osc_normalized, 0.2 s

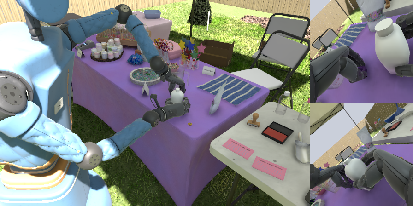R 643 207 58, 11 97 -21, 99 -11 0, 57, tips 17 10 124, 27 83 125, 6 83 125, -16 81 121. L 650 313 17, 0 0 -100, -97 -26 0, 18, tips 17 -29 123, 25 -63 125, 6 -64 124, -14 -58 121. Camera 530 -752 685, 0 83 -56, 100 0 0

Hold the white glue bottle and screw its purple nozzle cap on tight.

[-0.016, 0.017, 0.012, 0.006, 0.000, 0.007, 0.13, 0.000, 0.000, 0.000, 0.000, 0.000, 0.000, 0.000, 0.000, 0.000, 0.000, 0.000, 0.000, -0.001, 0.004, 0.031, 0.000, -0.002, 0.007, 0.92, 0.000, 0.000, 0.000, 0.000, 0.000, 0.000, 0.000, 0.000, 0.000, 0.000, 0.000, 0.000]
